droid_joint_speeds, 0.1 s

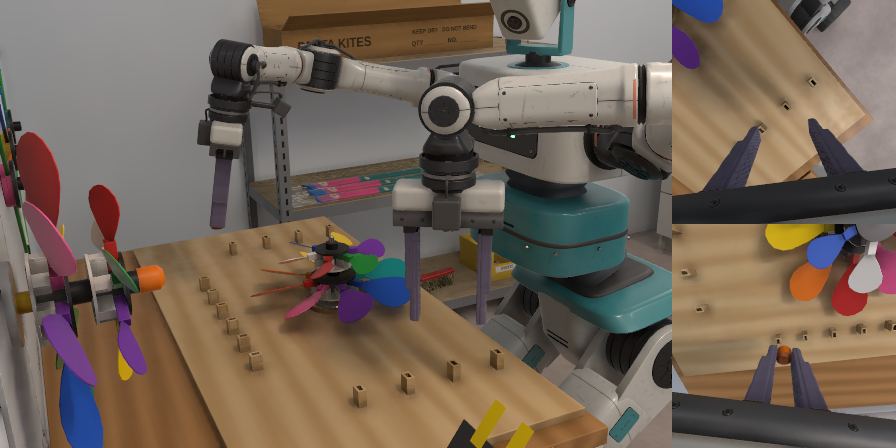R joints 104 19 -91 64 -89 94 62, 605 -137 147, 18 -5 -98, 30 96 0, 21. L joints 132 56 -125 106 -68 86 97, 429 300 119, 0 0 -100, -81 58 0, 70. Torso joints 212. Base. Camera 884 1029 533, -37 -87 -33, -91 40 -4

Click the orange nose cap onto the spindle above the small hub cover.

[0.08, -0.05, 0.09, 0.83, 0.12, 0.08, 0.88, 1.00, -0.01, 0.00, 0.00, -0.01, 0.00, 0.00, -0.01, 0.45, 0.000, 0.000, 0.000, 0.00]
